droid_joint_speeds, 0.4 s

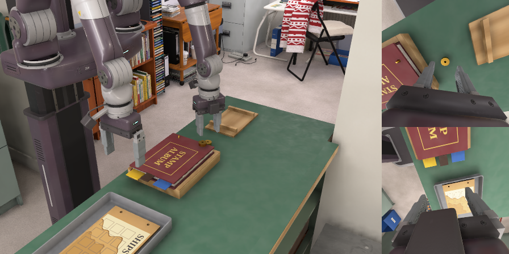R joints 11 26 35 94 1 24 -101, 428 -260 166, 1 0 -100, 100 0 1, 94. L joints -10 45 38 78 1 19 -25, 452 119 63, 0 -1 -100, 55 83 0, 51. Torso joints 859. Base. Camera 1049 -892 747, -48 72 -50, 84 55 -1

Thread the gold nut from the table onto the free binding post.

[0.00, 0.00, 0.00, 0.00, 0.00, 0.00, 0.00, 0.00, -0.01, 0.19, 0.02, -0.12, -0.03, -0.11, 0.04, 0.56, 0.000, 0.000, 0.000, 0.000]
